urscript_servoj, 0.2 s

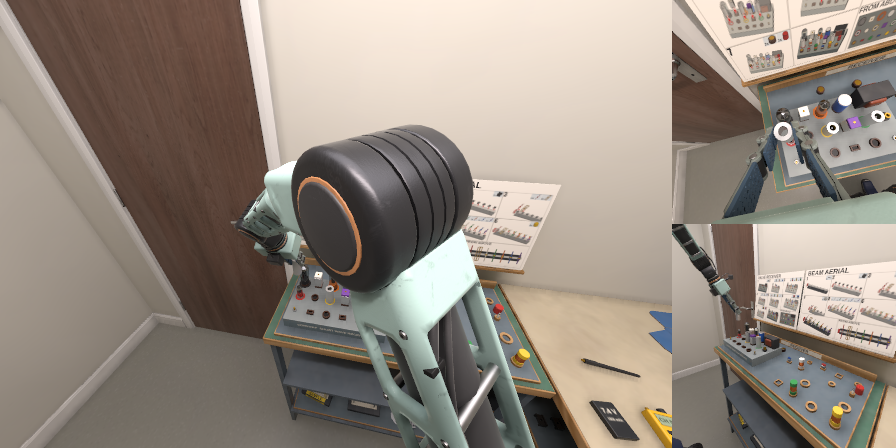R joints -53 26 -5 99 -36 39 74, 503 372 232, 53 -1 -85, -1 -100 1, 26. Torso joints 377. Base. Camera 7 151 713, 82 15 -55, 18 -98 0
servoj([-0.9228, 0.4548, -0.0834, 1.7224, -0.6295, 0.6880, 1.2984])
rq_move(206)
set_torso([0.377])
set_base([0.000, 0.000, 0.0000])

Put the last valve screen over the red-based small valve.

servoj([-0.9475, 0.5050, -0.1111, 1.7576, -0.6705, 0.6117, 1.3691])
rq_move(226)
